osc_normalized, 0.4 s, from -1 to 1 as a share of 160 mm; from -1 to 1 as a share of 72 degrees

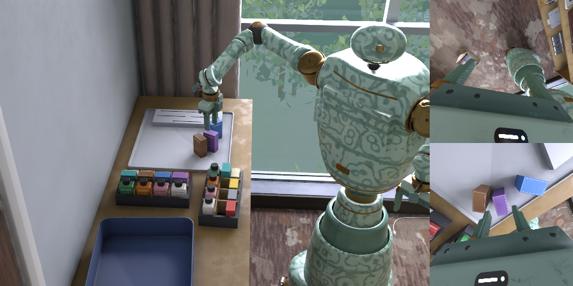R 320 -528 129, 0 1 -100, -95 -31 0, 45. L 284 357 217, 0 0 -100, 0 -100 0, 110. Base. Camera 1547 914 1352, -54 -62 -57, -76 65 0

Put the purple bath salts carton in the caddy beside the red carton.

[-0.002, -0.008, -0.102, -0.002, -0.003, -0.010, 0.18, 0.000, 0.000, 0.000, 0.000, 0.000, 0.000, -1.00, 0.000, 0.000, 0.000]
